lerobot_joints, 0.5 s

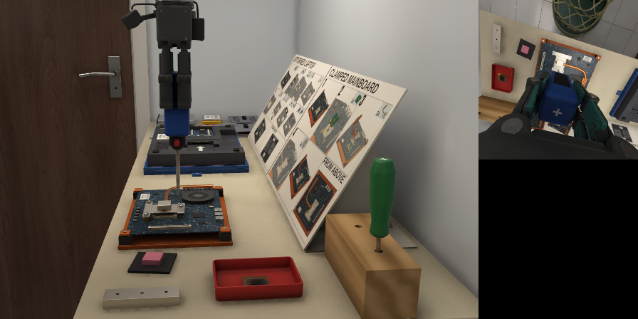R joints 149 11 60 100 -33 -76 47, 571 128 240, -1 -1 -100, -30 95 -1, 42. Torso joints 424. Base. Camera 874 -703 365, -22 94 -26, 97 23 0
{"j1.pos": 149.0, "j2.pos": 10.6, "j3.pos": 60.2, "j4.pos": 99.5, "j5.pos": -32.6, "j6.pos": -76.0, "j7.pos": 47.0, "grip.pos": 37, "t1.pos": 424.3, "forward.pos": 0.0, "left.pos": 0.0, "turn_left.pos": 0.0}

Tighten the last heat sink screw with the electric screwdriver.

{"j1.pos": 148.8, "j2.pos": 10.5, "j3.pos": 59.8, "j4.pos": 99.7, "j5.pos": -33.0, "j6.pos": -75.4, "j7.pos": 47.0, "grip.pos": 32, "t1.pos": 424.2, "forward.pos": 0.0, "left.pos": 0.0, "turn_left.pos": 0.0}
